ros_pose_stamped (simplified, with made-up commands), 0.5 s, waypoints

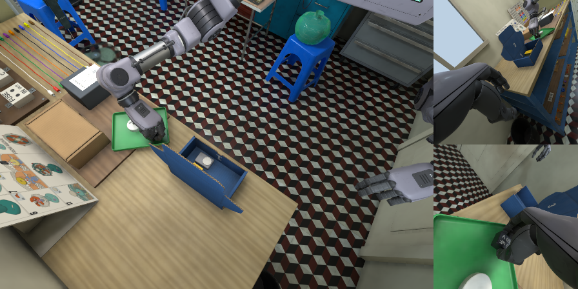R 504 -464 846, 21 0 -98, -1 100 0, 29, tips 15 25 124, 22 68 125, 5 68 125, -12 41 58, -27 38 54. L 419 202 973, 16 -19 -97, -62 74 -25, 45, tips 15 -17 124, 23 -77 125, 5 -77 125, -11 -40 66, -27 -38 59. Base. Camera 750 -130 1506, -42 -15 -89, -45 89 6
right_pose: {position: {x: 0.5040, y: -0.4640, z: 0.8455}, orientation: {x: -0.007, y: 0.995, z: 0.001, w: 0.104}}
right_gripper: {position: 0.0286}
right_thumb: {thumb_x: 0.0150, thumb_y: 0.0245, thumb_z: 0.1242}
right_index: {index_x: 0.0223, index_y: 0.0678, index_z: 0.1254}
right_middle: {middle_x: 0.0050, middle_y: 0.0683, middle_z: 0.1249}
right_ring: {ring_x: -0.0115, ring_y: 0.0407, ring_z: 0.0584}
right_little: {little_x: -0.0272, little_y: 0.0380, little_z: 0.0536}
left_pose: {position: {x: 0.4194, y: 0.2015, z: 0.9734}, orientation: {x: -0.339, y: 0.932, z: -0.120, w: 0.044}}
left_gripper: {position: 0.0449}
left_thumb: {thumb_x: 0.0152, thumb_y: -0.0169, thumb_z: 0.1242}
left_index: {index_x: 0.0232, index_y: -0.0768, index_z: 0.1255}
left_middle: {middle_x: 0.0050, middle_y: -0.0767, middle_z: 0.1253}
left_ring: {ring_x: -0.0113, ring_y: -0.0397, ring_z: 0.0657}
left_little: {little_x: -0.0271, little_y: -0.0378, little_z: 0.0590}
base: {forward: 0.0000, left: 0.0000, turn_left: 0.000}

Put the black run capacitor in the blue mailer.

right_pose: {position: {x: 0.5070, y: -0.4084, z: 0.9082}, orientation: {x: 0.019, y: 0.994, z: -0.002, w: 0.104}}
right_gripper: {position: 0.0136}
right_thumb: {thumb_x: 0.0159, thumb_y: 0.0380, thumb_z: 0.1215}
right_index: {index_x: 0.0214, index_y: 0.0600, index_z: 0.1236}
right_middle: {middle_x: 0.0050, middle_y: 0.0627, middle_z: 0.1230}
right_ring: {ring_x: -0.0115, ring_y: 0.0419, ring_z: 0.0559}
right_little: {little_x: -0.0272, little_y: 0.0389, little_z: 0.0521}
left_pose: {position: {x: 0.4194, y: 0.2010, z: 0.9733}, orientation: {x: -0.339, y: 0.932, z: -0.120, w: 0.044}}
left_gripper: {position: 0.0450}
left_thumb: {thumb_x: 0.0154, thumb_y: -0.0170, thumb_z: 0.1246}
left_index: {index_x: 0.0230, index_y: -0.0776, index_z: 0.1257}
left_middle: {middle_x: 0.0050, middle_y: -0.0773, middle_z: 0.1258}
left_ring: {ring_x: -0.0116, ring_y: -0.0404, ring_z: 0.0650}
left_little: {little_x: -0.0274, little_y: -0.0379, little_z: 0.0587}
